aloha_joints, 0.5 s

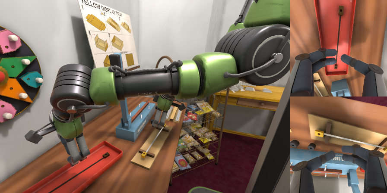R joints -55 16 64 -40 -99 -44, 427 99 57, 25 2 -97, -24 97 -4, 14, tips 0 -16 130, 12 15 130, -12 15 131. L joints 25 15 70 36 -57 122, 589 390 78, 7 -2 -100, 93 -35 7, 9, tips 0 14 129, 12 -13 131, -12 -13 131. Torso joints 826. Base. Camera 296 620 382, 31 -88 -35, -94 -34 2
[0.434, 0.258, 1.224, 0.635, -0.989, 2.121, 0.07, 0.000, 0.014, 0.129, 0.012, -0.013, 0.131, -0.012, -0.013, 0.131, -0.952, 0.277, 1.119, -0.698, -1.737, -0.764, 0.11, 0.000, -0.016, 0.130, 0.012, 0.015, 0.130, -0.012, 0.015, 0.131, 0.826, 0.000, 0.000, 0.000]

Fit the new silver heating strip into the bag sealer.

[0.434, 0.258, 1.224, 0.635, -0.989, 2.121, 0.07, 0.000, 0.014, 0.129, 0.012, -0.012, 0.130, -0.012, -0.012, 0.130, -1.045, 0.228, 1.147, -0.909, -1.309, -1.450, 0.11, 0.000, -0.016, 0.129, 0.012, 0.015, 0.130, -0.012, 0.015, 0.130, 0.826, 0.000, 0.000, 0.000]
